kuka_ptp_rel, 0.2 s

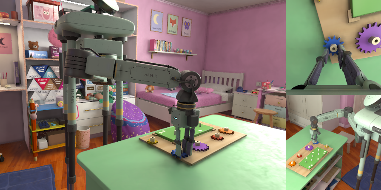R joints 36 99 -95 103 98 -83 66, 713 136 797, 0 0 -100, 0 100 0, 27. Torso joints 608. Base. Camera 1205 -309 1100, -86 48 -17, 48 88 4

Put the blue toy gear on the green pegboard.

PTP_REL {A1 0.07, A2 0.07, A3 -0.01, A4 0.39, A5 0.14, A6 -0.34, A7 0.26}
GRIP(24.5)
